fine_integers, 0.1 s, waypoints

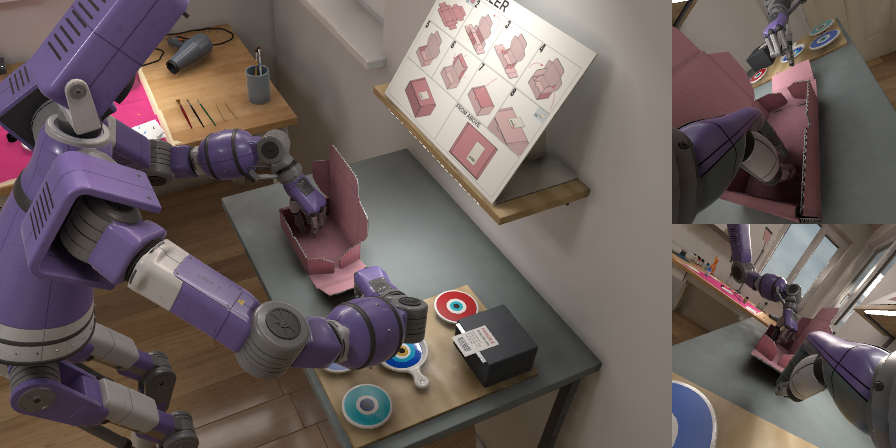R 507 -207 845, 5 46 -89, 8 88 46, 0, tips 15 40 125, 17 51 125, 6 43 74, -10 40 66. L 507 63 818, 0 -1 -100, -45 89 -1, 5, tips 15 -32 124, 15 -61 125, 6 -44 75, -10 -40 66. Base. Camera 45 -1029 1891, 33 67 -66, 90 -44 0
50733,-20730,84522,1411,30209,7430,0,1481,3970,12479,1667,5082,12545,624,4332,7425,-992,4030,6612,50704,6259,81772,7196,-30561,91,518,1473,-3192,12438,1548,-6057,12537,639,-4363,7455,-992,-4004,6626,0,0,0

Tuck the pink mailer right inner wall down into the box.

50743,-19442,83096,1543,29638,9230,0,1570,4525,12306,1760,4627,12357,625,4338,6990,-992,4034,6177,50580,6385,80677,7189,-30500,25,567,1531,-3336,12432,1450,-6445,12631,636,-4372,7411,-995,-4019,6585,4,4,0
